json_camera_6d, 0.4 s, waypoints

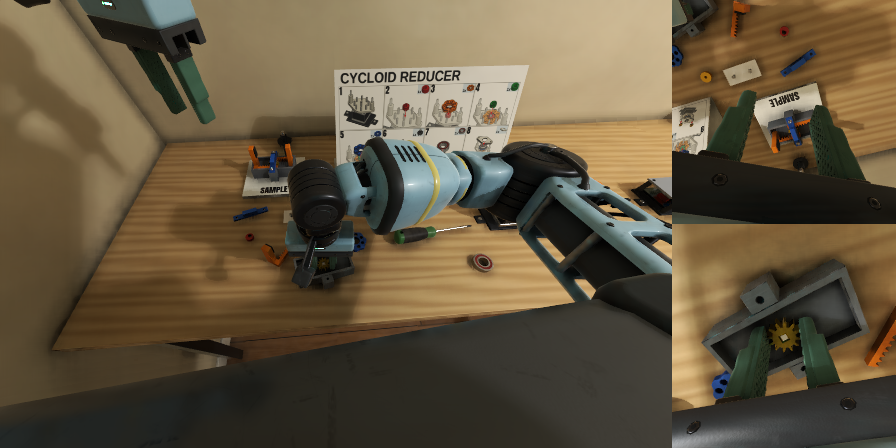R -26 81 466, 0 57 82, -100 0 0, 26. L -200 -160 306, 0 58 82, -89 -37 26, 46. Base. Camera 467, 0 -57 -82
{"right": {"position": [-0.026, 0.081, 0.466], "rotation": [0.001, 0.822, -0.569, -1.000, 0.002, 0.000], "gripper": 0.026}, "left": {"position": [-0.200, -0.160, 0.306], "rotation": [-0.454, 0.726, -0.516, -0.891, -0.373, 0.259], "gripper": 0.046}, "base": [0.000, 0.000, 0.000]}

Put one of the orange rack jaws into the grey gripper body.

{"right": {"position": [-0.026, 0.082, 0.468], "rotation": [0.001, 0.822, -0.569, -1.000, 0.002, 0.001], "gripper": 0.038}, "left": {"position": [-0.200, -0.160, 0.306], "rotation": [-0.454, 0.726, -0.516, -0.891, -0.373, 0.260], "gripper": 0.046}, "base": [0.000, 0.000, 0.000]}
